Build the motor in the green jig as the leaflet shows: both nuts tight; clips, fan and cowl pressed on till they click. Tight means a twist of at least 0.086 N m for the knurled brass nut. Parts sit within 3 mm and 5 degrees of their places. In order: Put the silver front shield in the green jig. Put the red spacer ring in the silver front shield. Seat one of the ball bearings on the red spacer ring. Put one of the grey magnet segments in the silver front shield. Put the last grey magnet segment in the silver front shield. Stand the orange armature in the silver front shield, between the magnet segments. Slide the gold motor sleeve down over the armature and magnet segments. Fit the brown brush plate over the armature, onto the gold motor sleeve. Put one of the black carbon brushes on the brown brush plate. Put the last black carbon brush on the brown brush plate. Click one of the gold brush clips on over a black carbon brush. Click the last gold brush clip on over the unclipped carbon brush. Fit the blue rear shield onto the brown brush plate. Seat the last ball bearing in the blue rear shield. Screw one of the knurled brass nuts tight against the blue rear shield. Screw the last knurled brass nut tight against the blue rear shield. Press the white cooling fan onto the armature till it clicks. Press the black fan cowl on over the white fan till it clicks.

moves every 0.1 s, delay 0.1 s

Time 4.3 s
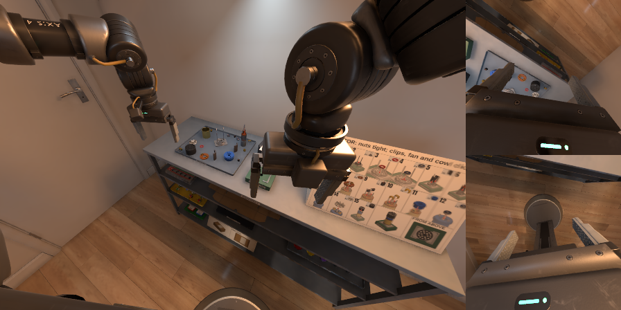C543 R526566292500600500599500489110e590487290 L437584362500600500401500511110e400504313

hold
B500500504
B500500516
B500500532
L497500499 B500500547
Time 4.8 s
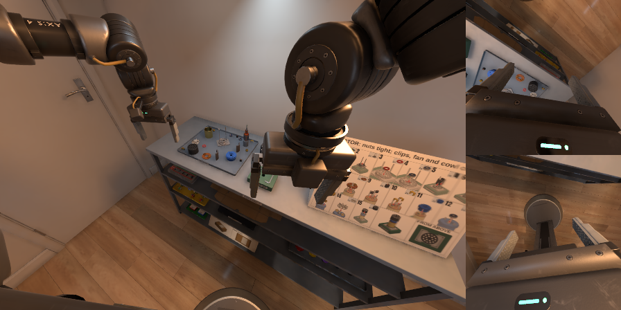C543 R526566292500600500599500489110e590487289 L437584362500600500401500511110e401504314

R497500500 B500500559
B500500567
L499500499 B500500572
B500500572
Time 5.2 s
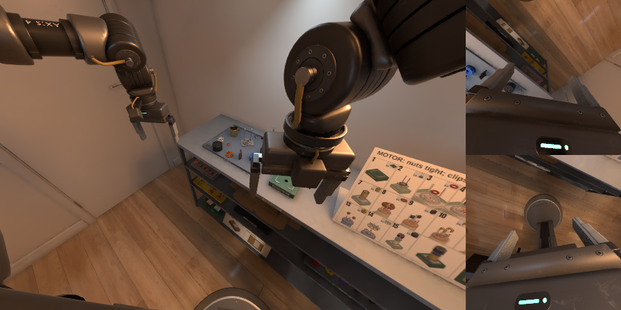C543 R526566292500600500599500489110e592487288 L436585362500600500401500511110e402504315

B500500570
B500500562
B500500552
B500500538
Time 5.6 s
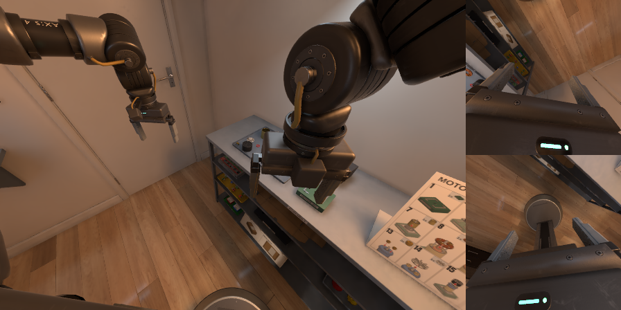C543 R526566292500600500599500489110e590487290 L436585362500600500401500511110e400504313

L503499500 B500500524
B501500509
L503500501 B509500501
R502500500 B521500499
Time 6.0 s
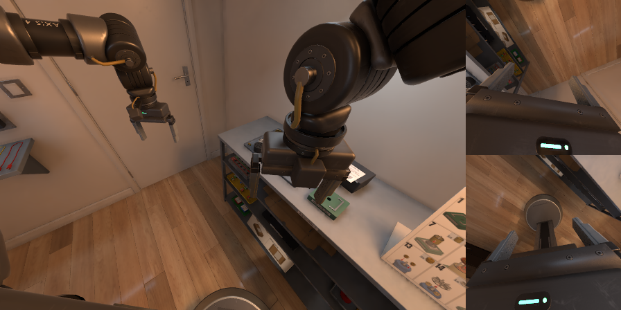C542 R526566292500600500599500489110e590487290 L437584362500600500401500511110e400504313

B534500499
B545500499
B554500499
B561500500
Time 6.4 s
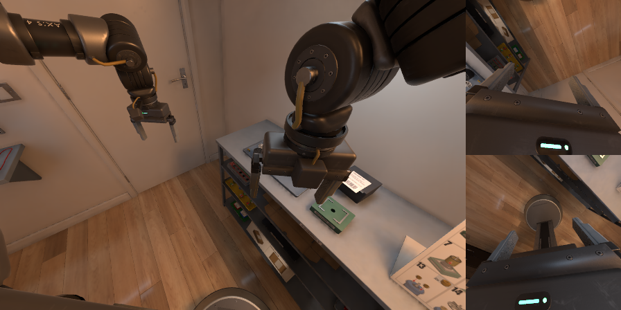C542 R526565292500600500599500489110e589487287 L437584363500600500401500511110e400504311

B563500500
B564500500
B561500500
B556500500
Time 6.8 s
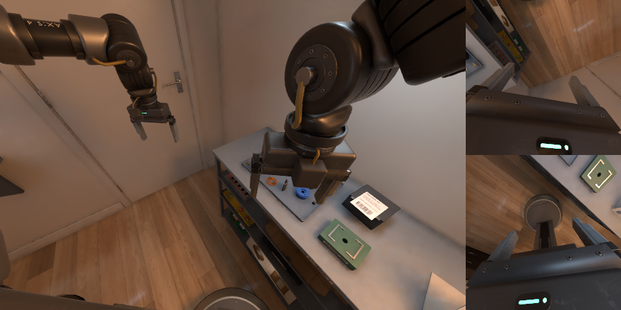C543 R526566292500600500599500489110e589487286 L437585362500600500401500511110e400504310

B548500500
B537500500
B525500500
B511500500
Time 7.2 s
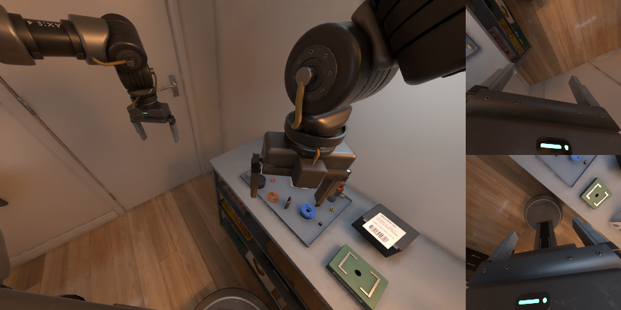C543 R526566291500600499599500489110e589487287 L437585362500600499401500511110e400504311

B503500496
B500500488
B499500477
L502500502 B499500467
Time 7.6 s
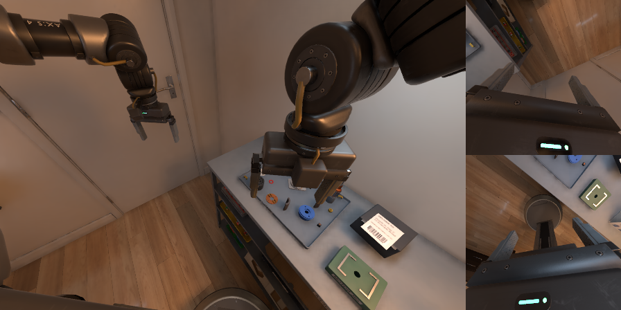C542 R526565292500600500599500489110e590488291 L437584363500600500401500511110e400505313

L503500502 B500500457
R502500500 B500500449
B500500440
L501499499 B500500435
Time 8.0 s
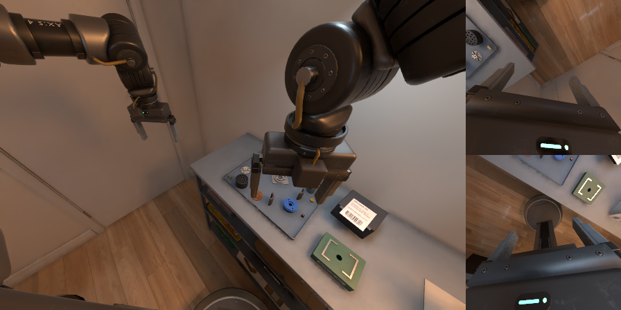C543 R526566292500600500599500489110e588487292 L437585363500600500401500511110e398504311

B500500429
B500500423
L501500500 B500500420
B500500420
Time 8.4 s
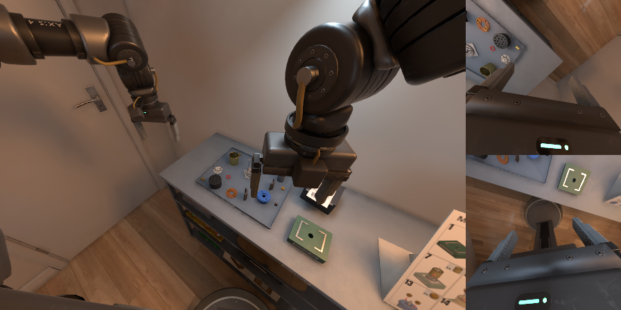C543 R526566292500600500599500489110e590487290 L437585363500600500401500511110e401504313

B500500419
B500500418
B500500422
R500500499 B500500424
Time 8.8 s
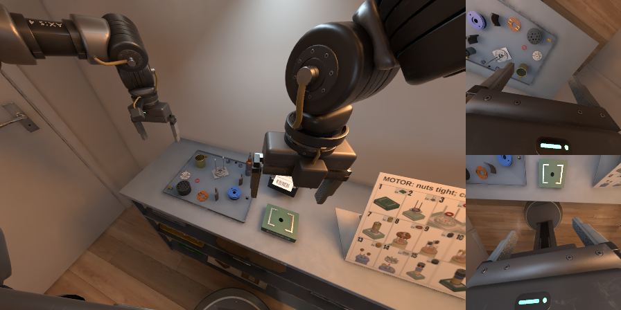C543 R526566292500600500599500489110e588487293 L437584363500600500401500511110e398504311

B500500429
B500500436
B500500443
B500500452
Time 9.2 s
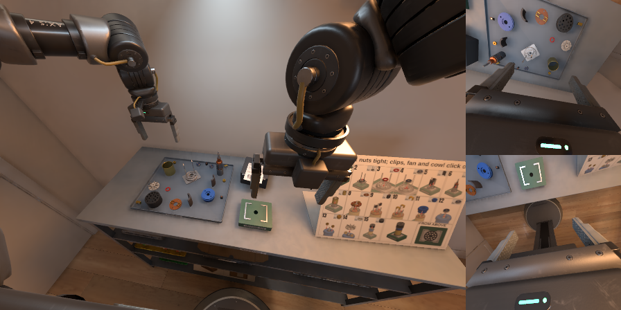C543 R526566291500600500599500489110e588487292 L437584363500600500401500511110e398504311

B500500461
L498500499 B500500470
B500500479
R499499500 B500500490
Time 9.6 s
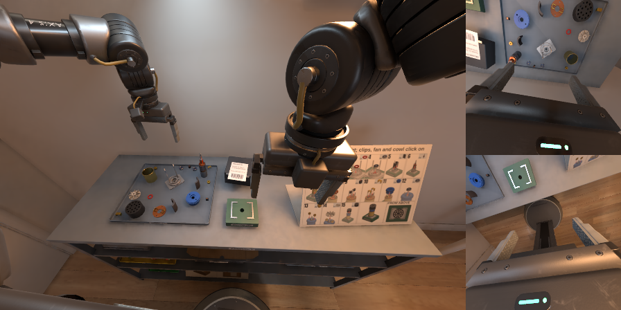C543 R526566292500600500599500489110e589487291 L437584362500600500401500511110e399504313

L498500500
R498500500 L498500500
hold
hold
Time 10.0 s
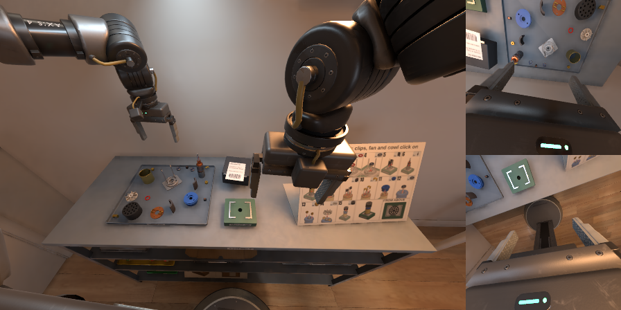C543 R526565292500600500599500489110e590487290 L437584363500600500401500511110e400504313

R501500500
hold
hold
hold
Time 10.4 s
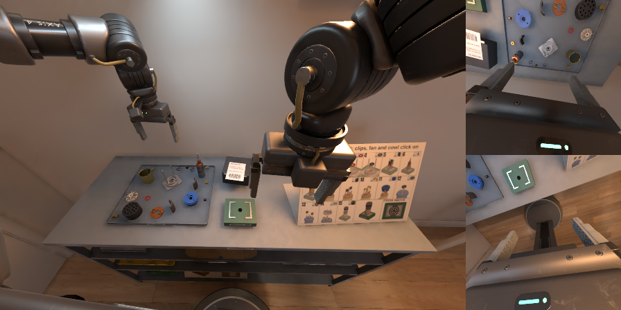C543 R526566292500600500599500489110e589487290 L437584363500600500401500511110e400504313

R501500500 L500500500500503500500
R502500500500501500500 L500500500500507500500
R504500500500502500500 L499501499500514500500
R506500501500502500500 L498502499500520500500
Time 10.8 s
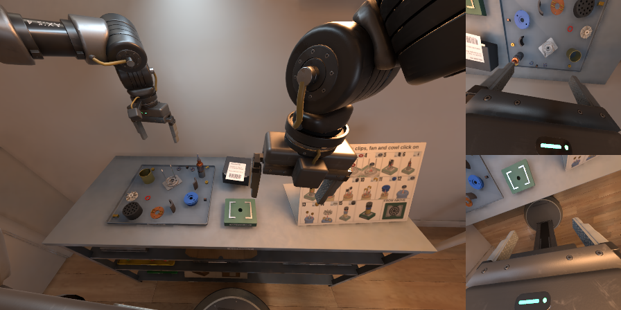C543 R527566292500600500599500488110e590487290 L437585363500600500401500516110e400504313

R507500501500503500500 L497503499500527500500
R509500501500503500500 L497503499500531500500
R511500501500504500500e510499494 L498503499500533500500e501495497
R512500502500505500500e512496491 L498503499500534500500
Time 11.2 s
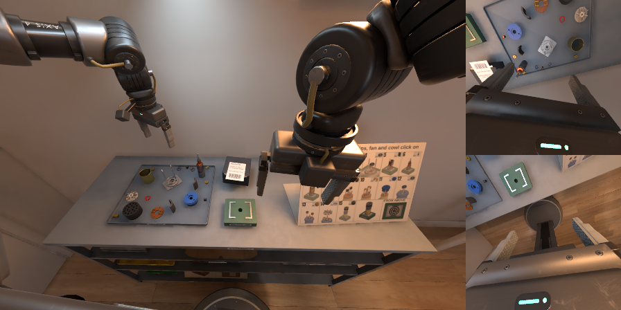C543 R530566292500600500599500484110e593488289 L436586362500600500416500555110e399504313

R514499502500506500500e512494487 L498503498500535500500
R515499502500506500500e513497489 L497503498500534500500
R515500502500506500500 L496503499500534500500e496504500
R516500502500506500500 L497503500500535500500e495505501
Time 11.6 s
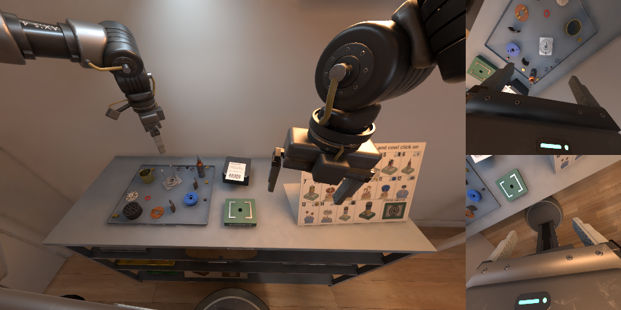C543 R535565293500600500597500477110e598487285 L435587362500600500448500585110e400502312

R517500503500507500500 L497504500500534500500
R518500503500507500500 L498504499500534500500
R519500502500507500500 L498504498500534500500e495504500
R519499502500508500500 L497504498501534500500
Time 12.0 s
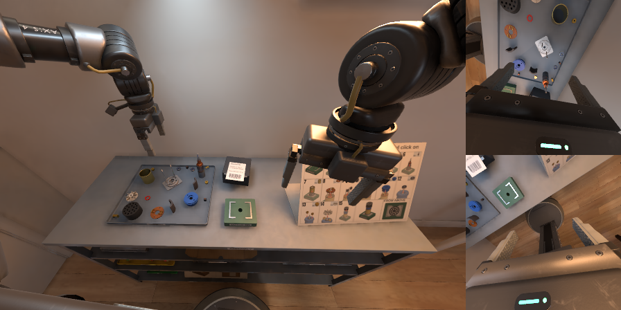C543 R543566294500600500594500466110e605488283 L433589361500600500501500600110e398503312

R519500503500508499500e516498486 L496504498500535500500
R520500503500508499500e513495482 L497504499500535500500e497502500
R520499502500508500500e514498484 L498504499500534500500e495506502
R520499502500508500500 L497504499500534500500
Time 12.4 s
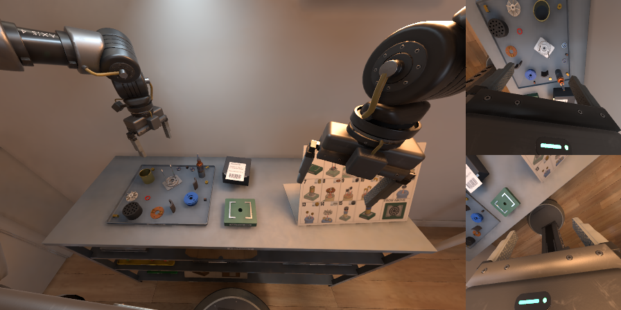C543 R551566295500600500590500456110e611488277 L432591361500600500550500587110e397504312

R519500503500507500500 L497504499500534500500
R519501503500507500500e512501487 L497505499500534500500e497503500
R519500503500508499500e510497483 L497505499500534500500e495506501
R518499503500508499500e509498486 L497506498500534500500
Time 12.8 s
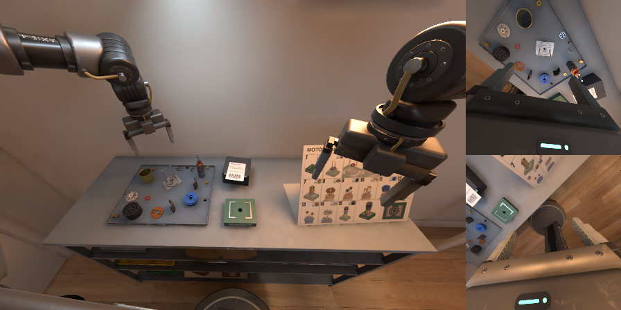C543 R558566296500600499585500447110e618489272 L431592360500600500582500558110e395506312

R517499502500507500500e511502490 L497506498501532500500
R517500503501506500500e511503492 L498506499501529500500e496504501
R516500503501506500500e508500489 L499505500500522500500e495509503
R515500502500506500500e505497487 L499505500500516500500
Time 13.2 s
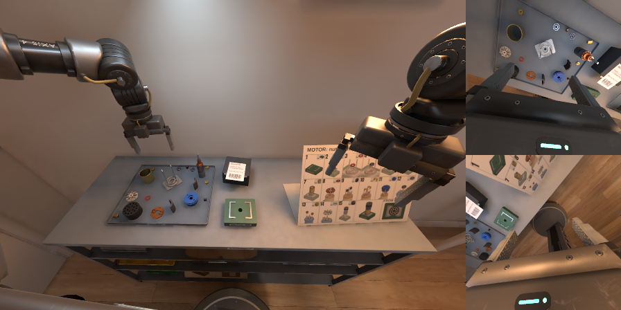C543 R567566298500600500578500438110e622490268 L430595360500600500599500510110e394508312

R513500501500505500500e504498489 L498504500500509500500
R512500501500505499500 L499503499500505500500
R511500501500505499500 L500502499
R510500502500504500500
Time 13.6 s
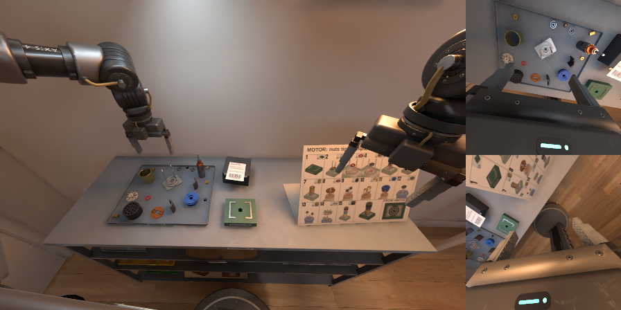C543 R572566298500600500573500432110e625489263 L429597360500600500600500497110e393510313

R508500501500503500500
R507500501500503500500
R505500500
hold
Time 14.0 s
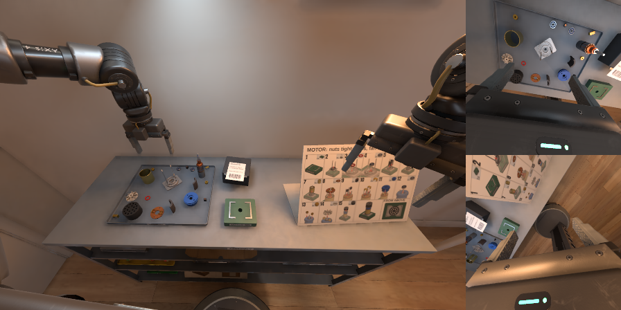C543 R575566299500600500570500428110e627490262 L429597360500600500600500498110e393510313

R501500500
hold
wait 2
L500501500500497500500
L501503501500493500500
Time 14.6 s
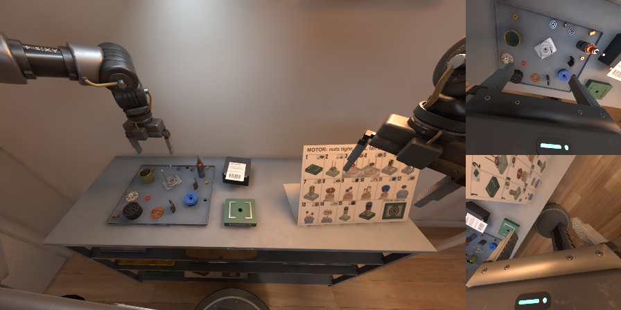C543 R576566299500600500570500428110e627491262 L429597360500600500600500498110e393510313

L501508501500487500500
L502514502500481500500
L502522503500475500500
L502527503500470500460
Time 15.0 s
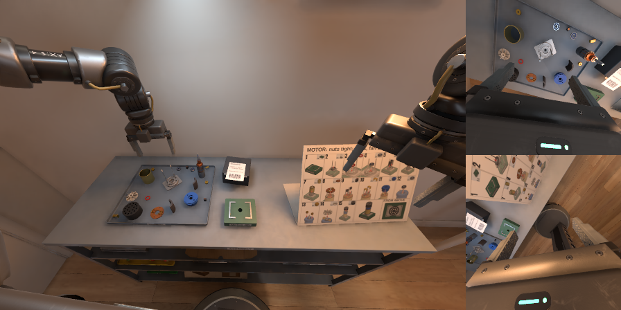C543 R576566299500600500570500428110e627491262 L430599360500600500599500511110e393512314

L502529503500470500460
L502527503500473500460
L502523502500478500500
L502517501501484500500
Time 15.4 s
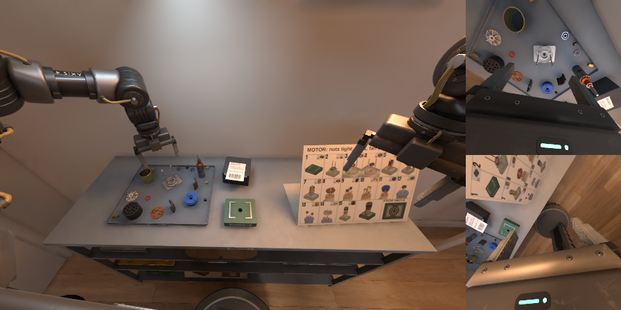C543 R576566299500600500570500428110e627491262 L431612362500600500584501554110e393521319

L501510500501491500460
L500506500500496500472
hold
hold
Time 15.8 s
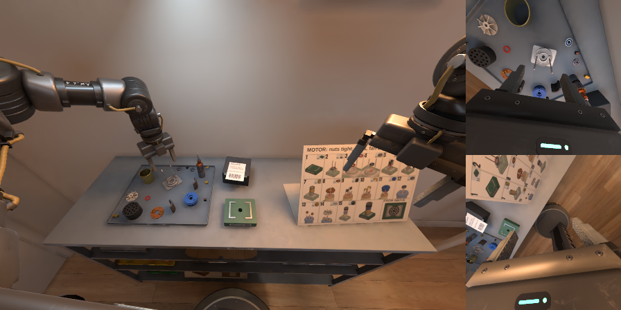C543 R576566299500600500570500428110e627491262 L431617362500600500574500567065e392525320

hold
L500503499
L500508499
L500515500
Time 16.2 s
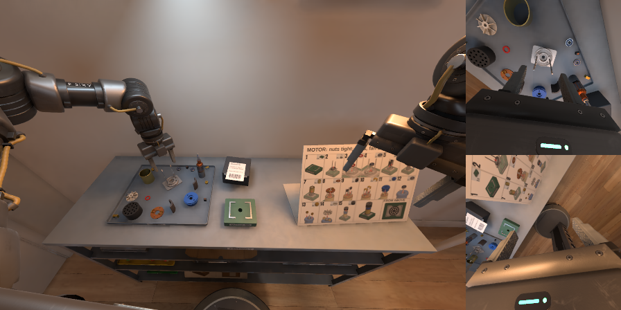C543 R576566299500600500570500428110e627491262 L431618362500600500574500567065e392525320

L500521500
L500529500e497522505
L500532500
L500529500
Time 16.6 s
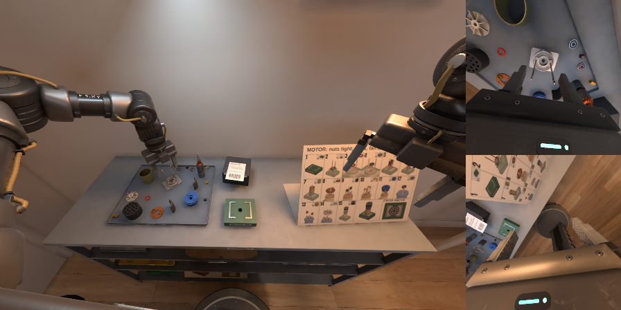C543 R576566299500600500570500428110e627491262 L431628362500600500574501567065e392531322

L500521500
L500513499
L500507499
L500502500
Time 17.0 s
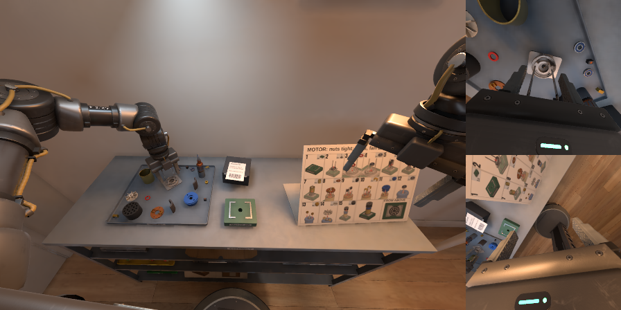C543 R576565299500600500570500428110e627491261 L431636362500600500574501567065e393538324

hold
L500500500500499499460
L500500500500499499460
L500500500500500500460
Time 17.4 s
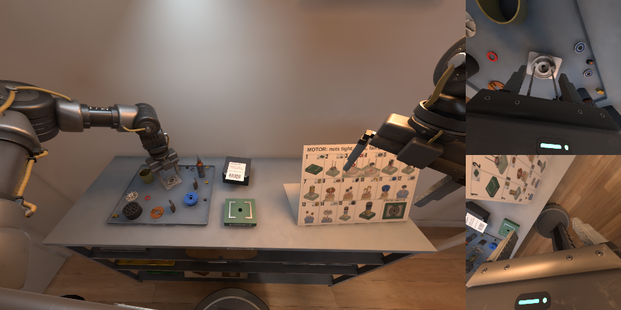C543 R576565299500600500570500428110e627491262 L431636362500600500574500568065e392538324

hold
L500500500500500500460
L500499500500500500490
L500499500500500500490
L500500500500500500490
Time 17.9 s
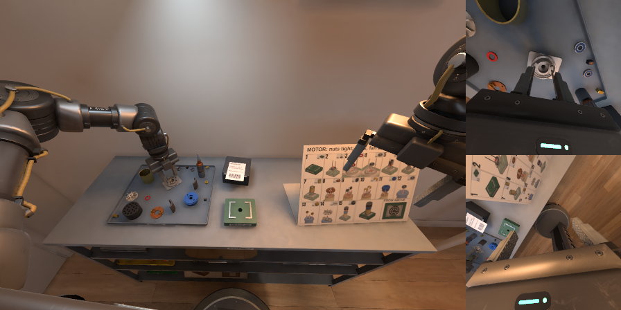C543 R576565299500600500570500428110e627491262 L431636362500600500574500567042e392538324

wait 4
L500495500
L501489499
L505479497501501500500
L511472494501503500500
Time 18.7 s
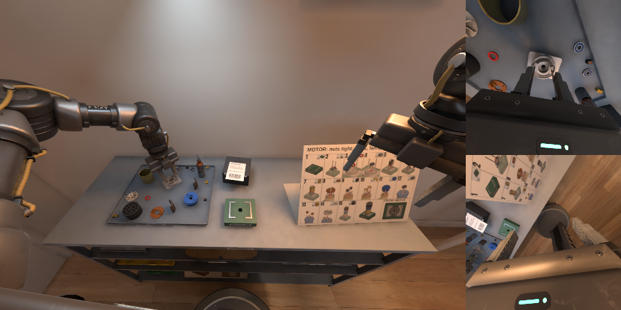C543 R576565299500600500570500428110e627491261 L431635362500600500574500567042e392537323

L523470489501507500500
L536472484501510500500
L543478480501512500500e521481505
L545484478501513500500e525484507
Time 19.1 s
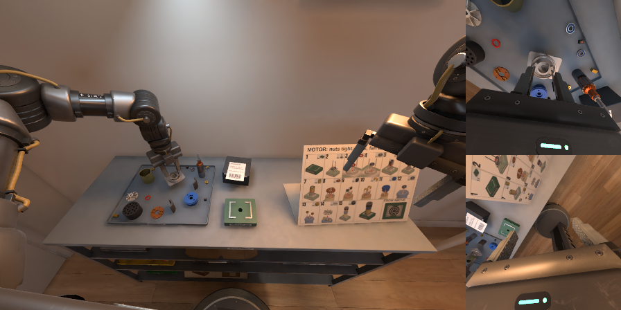C543 R576565299500600500570500428110e627491262 L440623358500600502580499561042e395530323

L547488477501513500500e528487508
L548492477501513499500e530491509
L548494477501514499500e533492509
R500499500 L548495477501514499500e535494509
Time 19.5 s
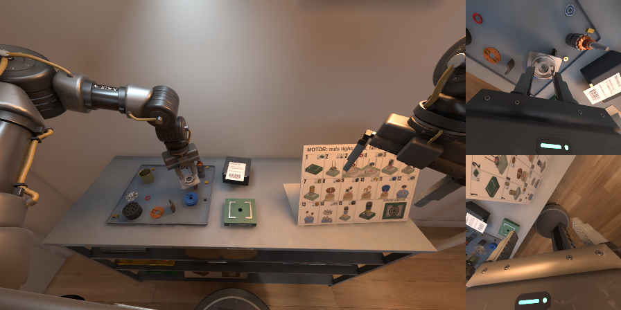C543 R576565299500600500570500428110e627491262 L460618348501600504589498545042e406525326

L548497477502513499500e538495508
L548498477502513499500e540496507
L549500477501514499500e543498506
L549502476501514499500e544501505
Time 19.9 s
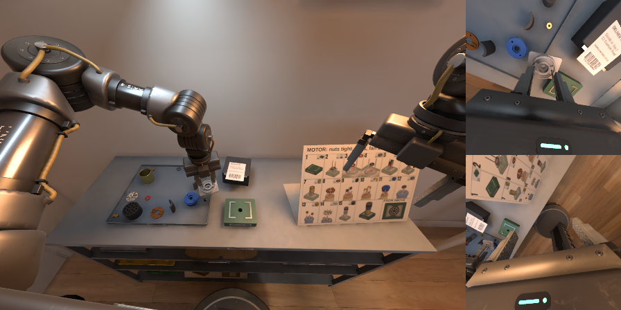C543 R576565299500600500570500428110e627491262 L480617339503600506596496526042e422522330

L548504477501513498500e544503503
L546505477501513498500e544501500
L540507481501511499500e539504500
L531509485501509499500e533507499
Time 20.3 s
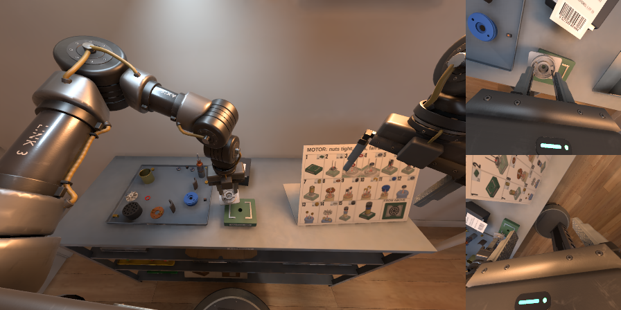C543 R576565299500600500570500428110e627491261 L500618329506600506600494507042e441523331

L519512491501506499500e520510501
L508515496
L501512499
L499507500
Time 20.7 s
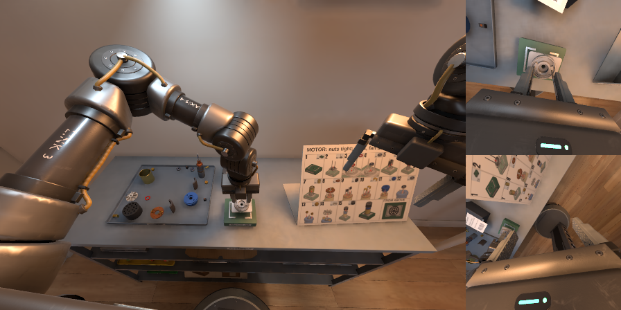C543 R576566299500600500570500428110e627491262 L509624325507600507600493497042e450527331

hold
hold
hold
hold
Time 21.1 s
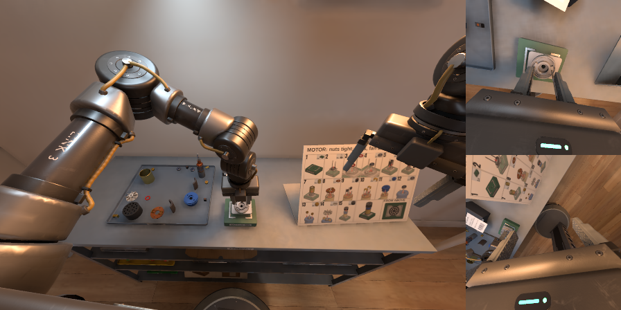C543 R576565299500600500570500428110e627491262 L509626325507599507600493498042e451528332

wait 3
L500500499
L499503499
L498505499
L497505499
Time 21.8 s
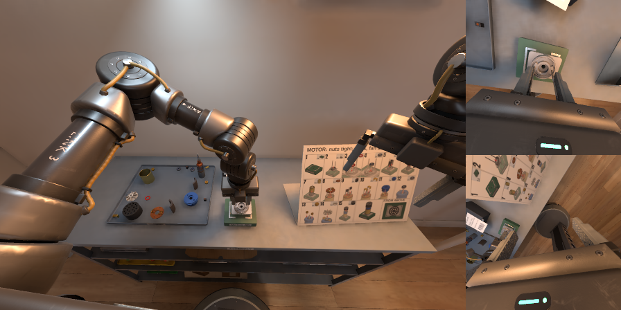C543 R576565299500600500570500428110e627491262 L508626324507599507600493498042e451529332

L498504500
L499504499
L498502498
L497501497
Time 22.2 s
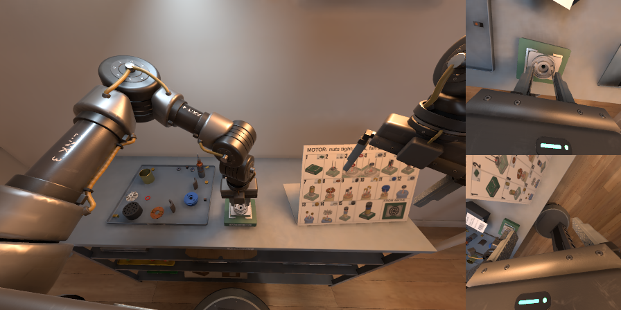C543 R576565299500600500570500428110e627491262 L508628324507599507600493498042e451530332

L498501499498500502500
L500502500496500504500
L501503501495500505500
L501503502496500505500
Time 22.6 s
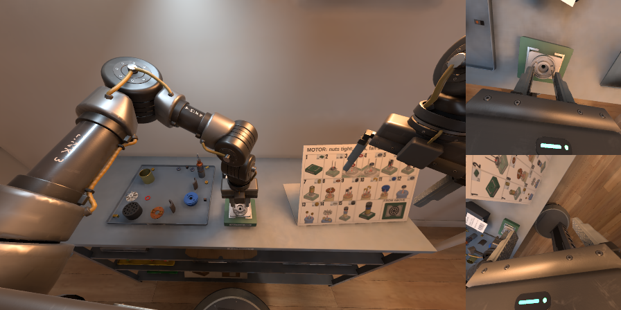C543 R576566299500600500570500428110e627491262 L508629324504600503600496498042e451531332

L500499500500500500500
L499499499
hold
hold
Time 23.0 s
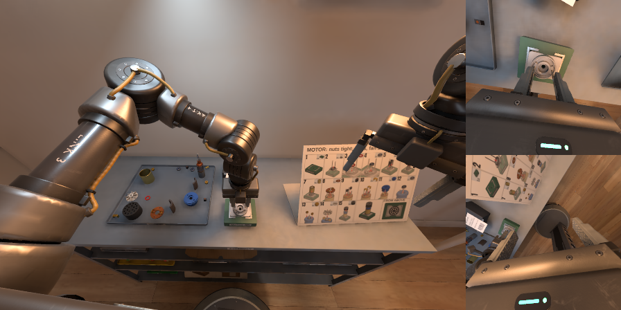C543 R576565299500600500570500428110e627491262 L508629324503600503600497498042e453531332

hold
hold
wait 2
L500498500
L500496500501500499500
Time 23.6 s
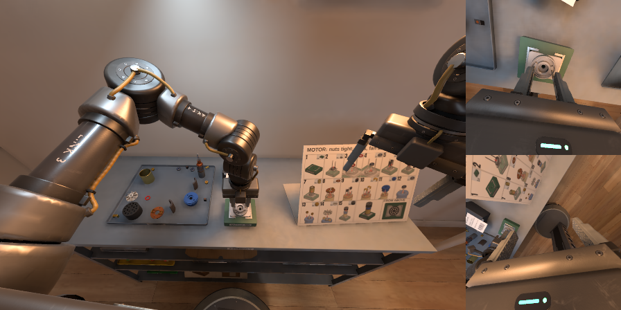C543 R576565299500600500570500428110e627491262 L508629324503600503600497498042e452531332

L500495501504500496500
L500497500504500496500
L500500500
L500502499
